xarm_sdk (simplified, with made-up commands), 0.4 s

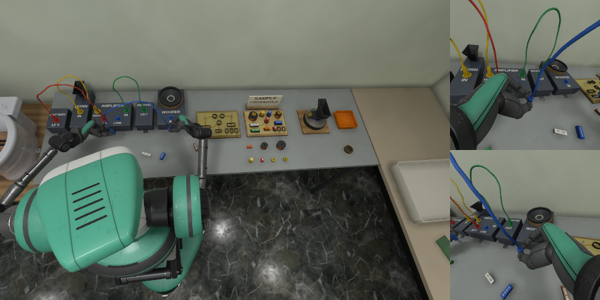R 474 -128 961, 0 71 -70, 100 0 0, 1, tips 16 35 124, 17 56 126, 7 45 62, -10 43 56, -22 42 51. L 473 162 952, 6 -74 -67, -100 -9 1, 0, tips 16 -35 124, 18 -55 126, 6 -45 63, -10 -43 56, -22 -41 51. Base. Camera -136 -226 2003, 41 -14 -90, -11 -99 10
right.set_servo_cartesian([473.6, -127.8, 961.0, 179.7, -45.3, 90.0])
right.set_gripper_position(5)
right.move_thumb(15.9, 34.7, 123.8)
right.move_index(17.5, 55.5, 125.9)
right.move_middle(6.6, 45.0, 62.3)
right.move_ring(-10.3, 42.7, 55.5)
right.move_little(-22.3, 42.0, 51.0)
left.set_servo_cartesian([472.8, 161.6, 951.6, 179.5, -47.8, -84.5])
left.set_gripper_position(1)
left.move_thumb(16.5, -35.0, 124.1)
left.move_index(18.4, -55.5, 125.8)
left.move_middle(6.4, -44.9, 62.8)
left.move_ring(-10.0, -43.3, 55.8)
left.move_little(-21.6, -41.4, 51.1)
base.move(0.0, 0.0, 0.0)

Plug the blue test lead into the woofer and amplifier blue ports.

right.set_servo_cartesian([473.4, -123.9, 953.4, 179.7, -47.8, 90.6])
right.set_gripper_position(0)
right.move_thumb(18.6, 51.4, 117.9)
right.move_index(19.2, 39.2, 118.7)
right.move_middle(6.6, 45.0, 62.2)
right.move_ring(-10.6, 42.1, 56.0)
right.move_little(-21.9, 42.1, 51.1)
left.set_servo_cartesian([472.6, 160.5, 953.5, 179.5, -47.8, -84.5])
left.move_thumb(19.1, -51.2, 118.7)
left.move_index(19.2, -38.7, 118.2)
left.move_middle(6.4, -44.9, 62.7)
left.move_ring(-10.2, -43.6, 55.5)
left.move_little(-21.1, -41.3, 51.1)
